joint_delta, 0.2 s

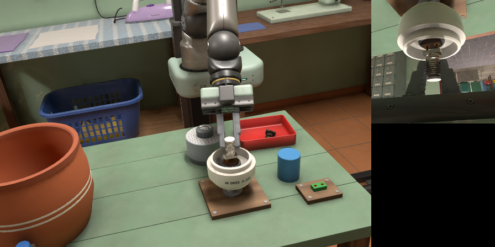R joints -6 32 -14 111 6 -7 6, 673 -84 136, 69 -18 -70, 25 97 0, 19. Torso joints 442. Camera 1325 -263 551, -87 12 -47, 19 98 -10

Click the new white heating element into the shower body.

R502506503500500494501482
